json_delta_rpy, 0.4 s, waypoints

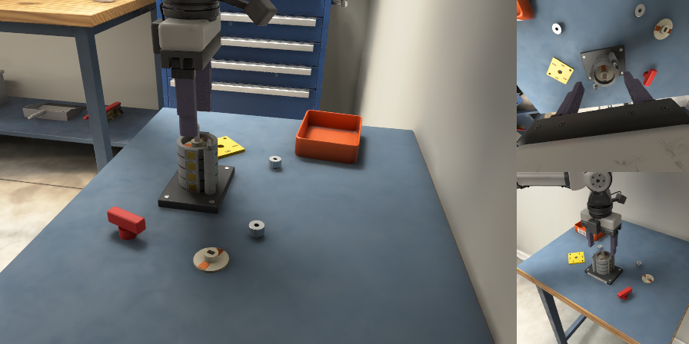R 685 -265 112, 1 0 -100, -35 -94 0, 72. Camera 627 -784 322, 23 84 -49, 97 -25 3

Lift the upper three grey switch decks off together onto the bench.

{"arm": {"position": {"x": -1.0, "y": -3.3, "z": -62.8}, "rotation": {"roll": -0.4, "pitch": 0.3, "yaw": -3.2}}}
